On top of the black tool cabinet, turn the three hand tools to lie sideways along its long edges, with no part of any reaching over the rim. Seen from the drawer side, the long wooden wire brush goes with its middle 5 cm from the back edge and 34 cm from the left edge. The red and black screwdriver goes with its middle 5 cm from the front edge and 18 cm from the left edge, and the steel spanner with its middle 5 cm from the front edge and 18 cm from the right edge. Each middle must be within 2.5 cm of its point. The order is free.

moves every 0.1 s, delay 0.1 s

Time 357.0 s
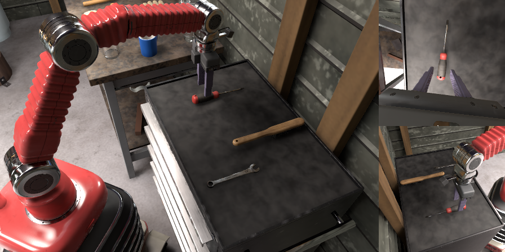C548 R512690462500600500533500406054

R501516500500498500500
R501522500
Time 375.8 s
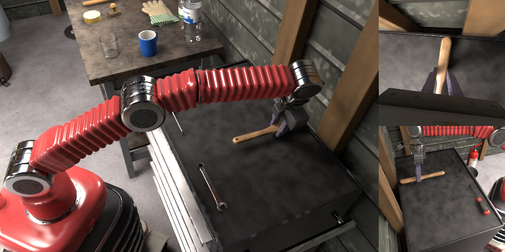C548 R571696420501597526536524410030

R499480500
R500489500
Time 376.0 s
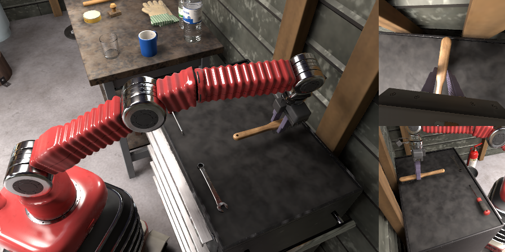C548 R571691420501597526536524410030

hold
hold
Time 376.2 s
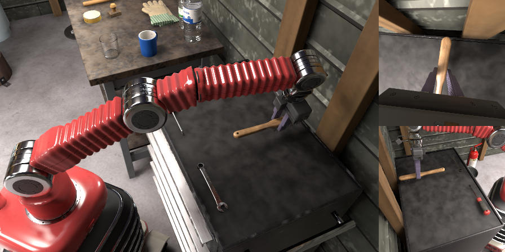C548 R571690420501597526536524410030

hold
R500499499500505499500
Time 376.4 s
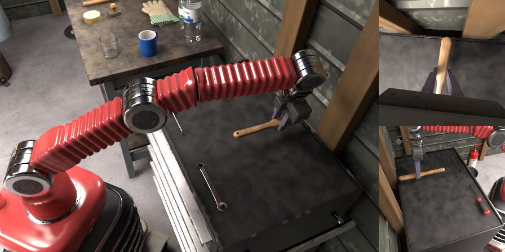C548 R571690420501597526536524410030

R500498500500511499500
R500497501500515500500
